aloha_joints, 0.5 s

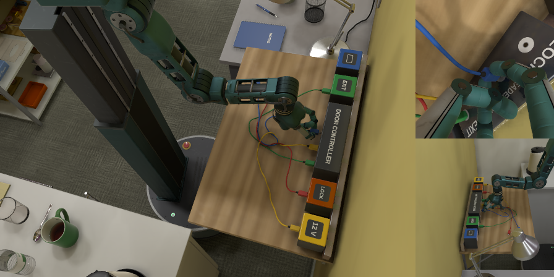R joints 3 12 90 0 -105 2, 530 -27 45, 60 -5 -80, 80 -7 60, 24, tips 0 29 107, 14 8 152, -13 7 151. Torso joints 842. Base. Camera 467 -626 1207, -21 41 -89, 98 15 -16
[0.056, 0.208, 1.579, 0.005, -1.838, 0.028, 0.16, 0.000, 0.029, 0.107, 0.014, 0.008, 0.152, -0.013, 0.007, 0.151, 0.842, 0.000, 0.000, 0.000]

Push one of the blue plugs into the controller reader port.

[0.063, 0.260, 1.504, 0.005, -1.815, 0.021, 0.06, 0.000, 0.029, 0.107, 0.004, 0.002, 0.147, -0.003, 0.002, 0.146, 0.842, 0.000, 0.000, 0.000]
